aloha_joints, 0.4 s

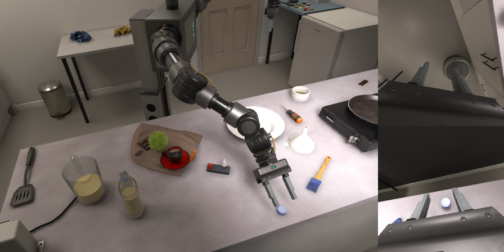R joints 92 64 -124 65 -30 -34 -33, 603 -786 66, 47 -68 -56, -84 -54 -5, 56. L joints 131 31 -131 90 -72 34 -49, 561 324 254, 0 0 -100, -20 -98 0, 55. Torso joints 779. Base. Camera 454 -1347 796, -21 76 -62, 97 21 -6
[2.280, 0.535, -2.292, 1.579, -1.257, 0.590, -0.854, 0.50, 1.599, 1.114, -2.164, 1.129, -0.529, -0.594, -0.572, 0.51, 0.779, 0.000, 0.000, 0.000]

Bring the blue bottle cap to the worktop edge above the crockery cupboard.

[2.280, 0.534, -2.292, 1.578, -1.257, 0.591, -0.854, 0.50, 1.529, 1.054, -2.160, 1.046, -0.541, -0.612, -0.530, 0.51, 0.779, 0.000, 0.000, 0.000]
